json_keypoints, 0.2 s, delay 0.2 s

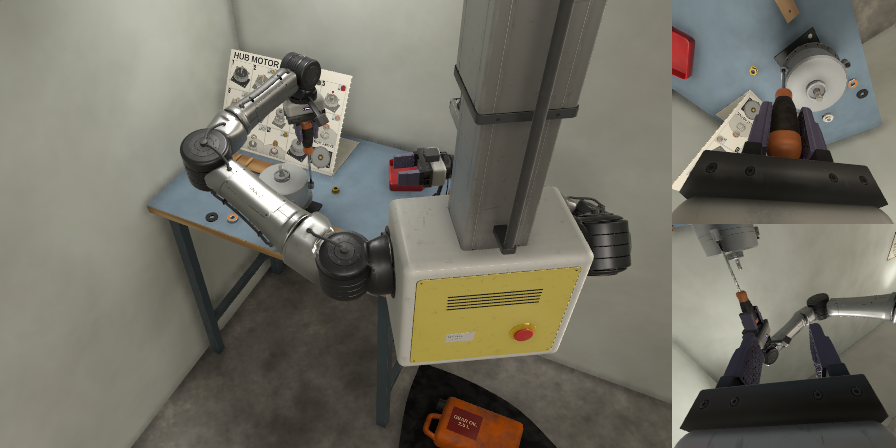R 452 63 1008, -3 100 0, -100 -3 0, 56. L 559 288 1067, 0 -1 -100, -22 98 0, 29. Base. Camera -668 272 1922, 72 -3 -69, -8 -100 -4
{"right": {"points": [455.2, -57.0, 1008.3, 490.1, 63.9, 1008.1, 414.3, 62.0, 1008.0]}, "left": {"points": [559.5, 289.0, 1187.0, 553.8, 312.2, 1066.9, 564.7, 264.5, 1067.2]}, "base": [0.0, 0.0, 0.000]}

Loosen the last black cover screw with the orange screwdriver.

{"right": {"points": [454.8, -57.2, 1008.2, 489.7, 63.7, 1008.1, 413.9, 61.8, 1008.0]}, "left": {"points": [560.7, 286.2, 1184.1, 540.7, 293.6, 1064.1, 580.7, 277.9, 1064.1]}, "base": [-0.1, 0.0, 0.000]}
